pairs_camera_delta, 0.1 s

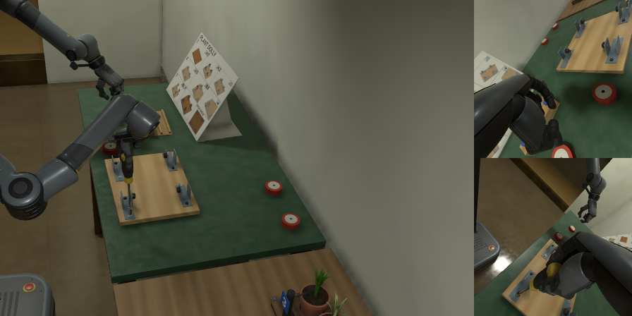R -321 6 1631, -8 82 57, -45 -54 71, 24, tips 20 27 126, 25 66 126, 6 67 121, -14 43 56. L -469 -214 2080, -9 81 59, -95 -25 21, 8, tips 17 -29 107, 25 -64 109, 6 -44 75, -13 -40 67. Base. Camera 2022, 9 -81 -58

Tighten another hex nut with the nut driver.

R: position x=-2 y=+6 z=+2 rotation rx=-2.6 ry=+22.2 rz=+16.0 grip=-15 thumb thumb_x=+5 thumb_y=+42 thumb_z=-18 index index_x=-2 index_y=-23 index_z=-9 middle middle_x=+0 middle_y=-19 middle_z=-9 ring ring_x=+0 ring_y=+0 ring_z=+0 | L: position x=+0 y=+0 z=-2 rotation rx=+0.1 ry=+0.0 rz=+0.0 grip=+1 thumb thumb_x=+0 thumb_y=+0 thumb_z=+0 index index_x=+0 index_y=+0 index_z=+0 middle middle_x=+0 middle_y=+0 middle_z=+0 ring ring_x=+0 ring_y=+0 ring_z=+0
